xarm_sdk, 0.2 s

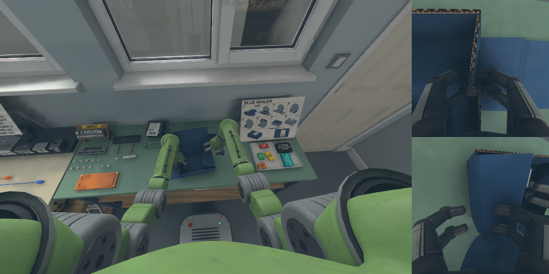R 508 -66 81, -4 32 -95, -13 94 33, 44, tips 18 -31 131, 18 29 130, -18 30 130, -18 -31 130. L 451 149 6, -16 -3 -99, -12 99 -1, 0, tips 18 -4 136, 18 -16 138, -18 -7 129, -18 7 129. Base. Camera 100 -7 860, 56 -3 -83, -6 -100 0
right.set_servo_cartesian([507.6, -66.3, 80.5, 161.0, 0.1, -171.9])
right.set_gripper_position(296)
right.move_thumb(18.3, -30.5, 131.0)
right.move_index(18.4, 29.4, 130.3)
right.move_middle(-18.4, 30.1, 130.1)
right.move_ring(-18.4, -30.7, 130.4)
left.set_servo_cartesian([450.5, 148.9, 5.6, -179.4, -9.6, -173.0])
left.set_gripper_position(0)
left.move_thumb(17.9, -3.5, 135.8)
left.move_index(18.4, -16.2, 138.0)
left.move_middle(-18.4, -6.7, 129.5)
left.move_ring(-18.4, 6.7, 129.1)
base.move(0.0, 0.0, 0.0)

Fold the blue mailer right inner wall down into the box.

right.set_servo_cartesian([506.1, -50.9, 64.9, 163.5, 0.1, -171.9])
right.set_gripper_position(304)
right.move_thumb(18.3, -30.6, 131.1)
right.move_index(18.4, 30.1, 131.0)
right.move_middle(-18.4, 30.5, 130.8)
right.move_ring(-18.4, -30.0, 130.3)
left.set_servo_cartesian([444.5, 150.6, -8.5, -180.2, -10.2, -173.0])
left.move_thumb(17.9, -16.9, 125.8)
left.move_index(18.4, -2.1, 137.3)
left.move_middle(-18.4, 3.5, 124.3)
left.move_ring(-18.4, -3.6, 123.9)
base.move(0.0, 0.1, 0.0)
